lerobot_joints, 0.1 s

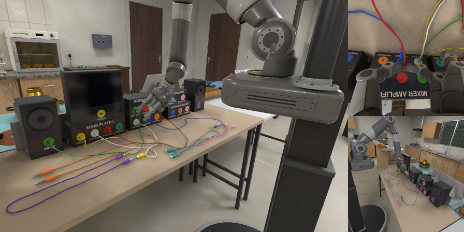R joints 1 43 -13 126 -26 -24 -48, 588 -104 112, 48 -4 -88, 17 98 5, 3, tips 0 -17 159, 30 94 176, 0 9 161, -30 94 176. Torso joints 867. Base. Camera -7 718 437, 47 -82 -32, -86 -51 4
{"j1.pos": 0.9, "j2.pos": 43.1, "j3.pos": -13.3, "j4.pos": 126.3, "j5.pos": -26.3, "j6.pos": -24.0, "j7.pos": -48.1, "grip.pos": 2, "thumb_x.pos": 0.0, "thumb_y.pos": -17.3, "thumb_z.pos": 159.0, "index_x.pos": 30.3, "index_y.pos": 94.0, "index_z.pos": 176.3, "middle_x.pos": 0.0, "middle_y.pos": 9.5, "middle_z.pos": 161.1, "ring_x.pos": -30.3, "ring_y.pos": 93.7, "ring_z.pos": 176.3, "t1.pos": 866.6, "forward.pos": 0.0, "left.pos": 0.0, "turn_left.pos": 0.0}

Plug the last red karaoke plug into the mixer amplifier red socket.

{"j1.pos": 1.3, "j2.pos": 43.2, "j3.pos": -13.0, "j4.pos": 125.7, "j5.pos": -27.1, "j6.pos": -23.4, "j7.pos": -48.0, "grip.pos": 0, "thumb_x.pos": 0.0, "thumb_y.pos": -3.3, "thumb_z.pos": 150.0, "index_x.pos": 30.3, "index_y.pos": 86.7, "index_z.pos": 178.9, "middle_x.pos": 0.0, "middle_y.pos": -12.0, "middle_z.pos": 146.1, "ring_x.pos": -30.3, "ring_y.pos": 86.7, "ring_z.pos": 178.9, "t1.pos": 866.6, "forward.pos": 0.3, "left.pos": 0.0, "turn_left.pos": 0.0}
